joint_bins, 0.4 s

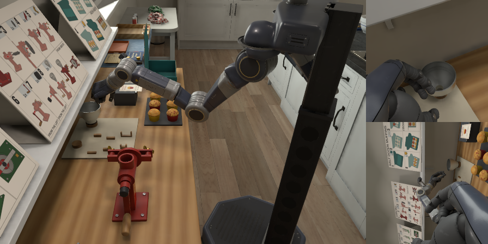R joints -8 -40 70 126 139 -94 55, 220 -217 385, 7 87 48, 90 15 -41, 29, tips 15 16 124, 15 77 125, 7 43 74, -10 40 66, -21 39 60. L joints -7 44 25 71 -3 -69 19, 684 233 168, 21 -38 -90, -88 -47 -1, 22, tips 15 -28 124, 23 -65 126, 6 -65 125, -10 -40 66, -21 -39 60. Torso joints 609. Base. Camera -121 1083 781, 38 -75 -54, -88 -47 2

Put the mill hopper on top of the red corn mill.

128 128 128 128 128 128 128 77 128 128 128 128 128 128 128 128 128 128 128 128 128 128 128 119 147 93 70 49 167 155 60 128 128 128 128 128 128 128 128 128 128 128 128 128 128 128 128 128 128 128
